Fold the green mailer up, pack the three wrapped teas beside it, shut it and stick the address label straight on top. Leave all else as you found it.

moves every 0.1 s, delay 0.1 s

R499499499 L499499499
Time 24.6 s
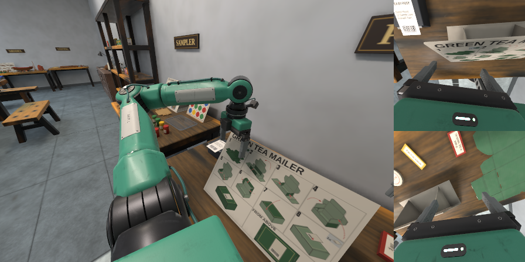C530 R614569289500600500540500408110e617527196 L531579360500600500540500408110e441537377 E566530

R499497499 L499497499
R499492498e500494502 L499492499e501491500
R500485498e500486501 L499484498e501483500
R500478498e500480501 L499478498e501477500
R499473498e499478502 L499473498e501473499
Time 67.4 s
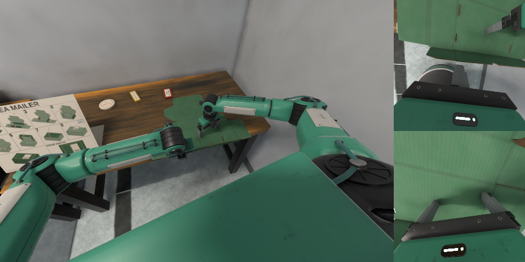C552 R514663379500600500580500560109e598589344 L484645330510595529596483522000e390597287 E476552

hold
L499501498
hold
hold
L499500500
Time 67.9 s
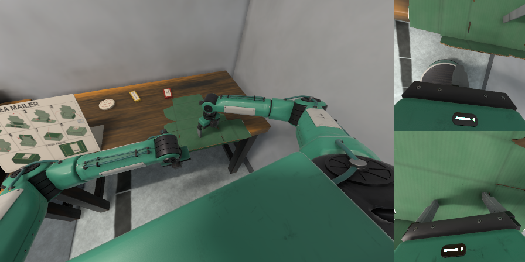C552 R514663379500600500580500560109e598589344 L480647322508597524596486523000e386598284 E476552

L499500501
L499501502
L499501501
hold
hold
L494514505
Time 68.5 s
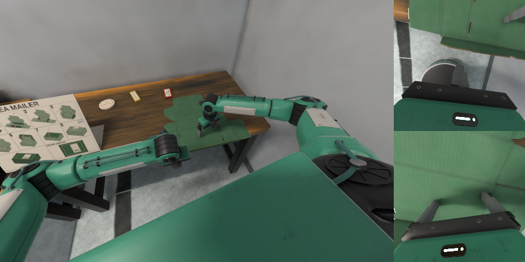C552 R514663379500600500580500560109e599589344 L480647323508597524596486523000e386599284 E476552

L488528510
L484536512500501500500
L484532513
L479513519e489495494
L476493525e487485499
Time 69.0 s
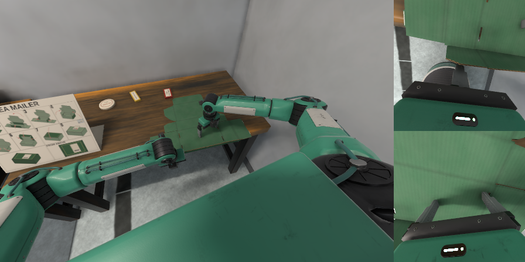C552 R514663379500600500580500560109e599589344 L473661328508597523597487522000e384603279 E476552

L484480533e495482508
L498480536e508486516
L515483537e521489523
L526488534
L536495525
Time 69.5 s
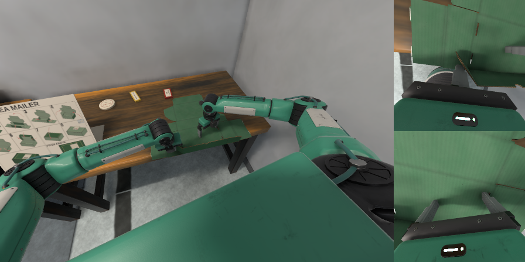C552 R514663379500600500580500561109e599589344 L472654345508597523597487522000e385596285 E476552

L540501515
L538508501
L533513490
R501511498 L527514484e517510503
R501510498 L522513484e513508502
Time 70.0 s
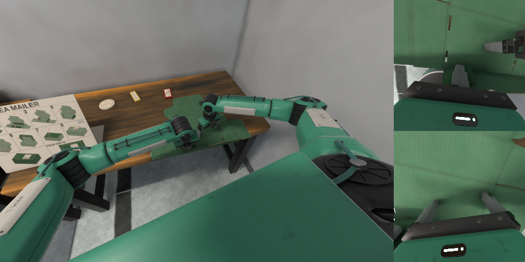C552 R514663379500600500580500560109e598589344 L490656348508597523597487522000e402598293 E476552

R501504498 L513507490
R501497498 L506503495
R501485498
R502474497501500499460 L499499499499501500500
R508470495502504503460 L499493507497504501500
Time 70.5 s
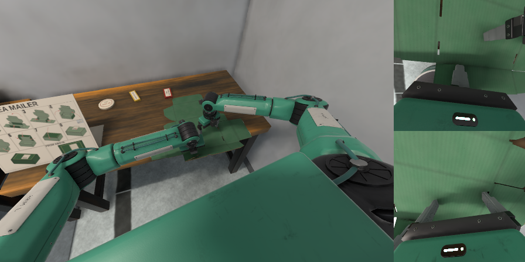C552 R514659378502600500580498561110e599588343 L495658344508597523597487522000e406600293 E476552

R516474491503507507460 L500487517494507503500
R521477490504509509460 L502484522493508504500
R521477489504510509460 L502485524493509504540
R520476489503510509460 L495496528492512504540
R519478486503510509471 L488507534492515504540
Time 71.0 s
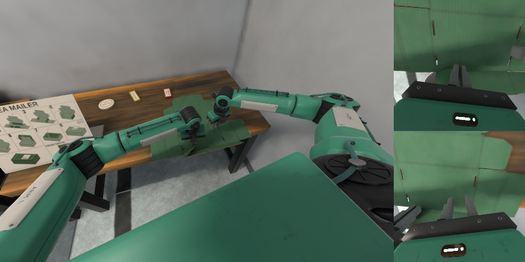C552 R523647374489599507587506549019e613581336 L495653354504599512599494510016e412594298 E476552

R518485474505510510500 L486514537493516504540
R517492460507510510500 L488515534494515503540
R518496452507510509500 L492516521496510502540
R520498452505510507500 L496517507499504501524
R527504457501507502500 L499518500e508505498
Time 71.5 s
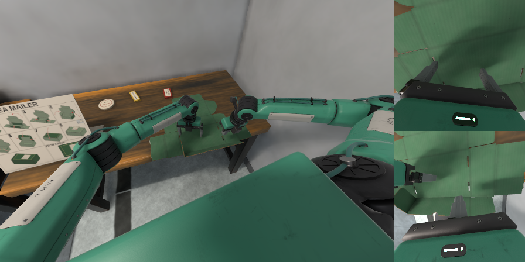C552 R533641357475595520593517534000e632571320 L489661370500600499599500487110e425590303 E476552

R533512465497503497500 L499516499
R533521476495501495500 L500509499
R530530487495501495500
R520538503
R512540516
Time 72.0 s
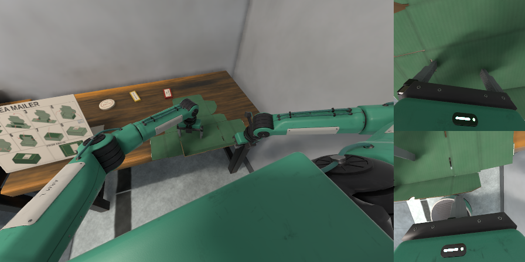C552 R548651345481597517595514528000e641561310 L489664371500600500599500487109e427591304 E476552

R509520528499500499500
R509495535
R497481536
R483480532
R468483525e482517524
